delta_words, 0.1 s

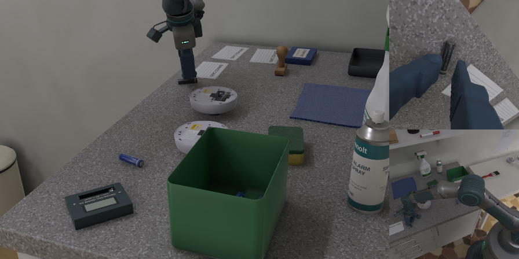R -30 404 1135, 7 94 33, -13 -32 94, 17. Camera 443, -1 45 89, 100 3 0

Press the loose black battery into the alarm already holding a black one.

R down 14 cw 1 close 2
